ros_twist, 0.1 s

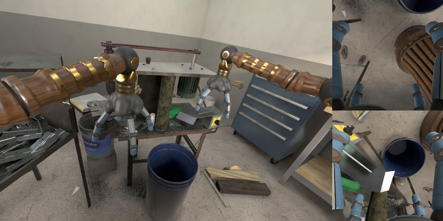R 539 -452 284, 0 0 -100, 0 100 0, 195, tips 0 -110 179, 109 0 179, 0 109 179, -109 0 179. L 493 60 251, 0 0 -100, 0 -100 0, 195, tips 0 110 179, 110 0 179, 0 -110 179, -110 0 179. Camera 18 190 643, 73 -47 -49, -47 -87 14

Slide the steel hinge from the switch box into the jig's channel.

right_twist: {linear: {x: 0.004, y: -0.029, z: -0.037}, angular: {x: 0.02, y: 0.02, z: -0.35}}
right_gripper: {position: 0.193}
right_thumb: {thumb_x: 0.000, thumb_y: 0.050, thumb_z: 0.000}
right_index: {index_x: -0.050, index_y: 0.000, index_z: 0.000}
right_middle: {middle_x: 0.000, middle_y: -0.050, middle_z: 0.000}
right_ring: {ring_x: 0.050, ring_y: 0.000, ring_z: 0.000}
left_twist: {linear: {x: 0.006, y: 0.112, z: 0.029}, angular: {x: 0.00, y: 0.00, z: 0.00}}
left_gripper: {position: 0.195}
left_thumb: {thumb_x: 0.000, thumb_y: 0.000, thumb_z: 0.000}
left_index: {index_x: 0.000, index_y: 0.000, index_z: 0.000}
left_middle: {middle_x: 0.000, middle_y: 0.000, middle_z: 0.000}
left_ring: {ring_x: 0.000, ring_y: 0.000, ring_z: 0.000}
